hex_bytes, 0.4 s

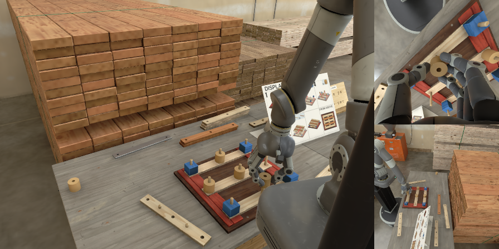R 265 593 716, -7 100 2, -97 -7 22, 33, tips 0 -25 176, 30 16 175, 0 31 179, -30 16 176. Base. Camera 701, 0 48 88, 100 0 0

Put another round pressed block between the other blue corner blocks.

8077E193F7D8800802E21800800800800800800800800800800800800800800800
